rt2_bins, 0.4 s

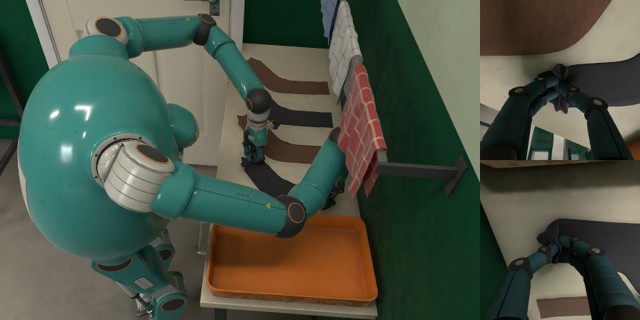R 547 -137 800, 0 1 -100, -92 40 0, 0, tips 0 -10 147, 12 5 148, -12 5 148. L 404 73 799, 1 -1 -100, 12 -99 1, 0, tips 0 6 147, 12 -10 147, -12 -10 147. Base. Camera -3 -758 1760, 27 63 -72, 93 -35 4

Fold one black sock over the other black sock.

0 127 128 133 127 118 128 255 128 146 118 128 115 120 128 115 120 128 128 133 128 128 128 254 128 127 128 128 128 128 128 129 128 128 128 128
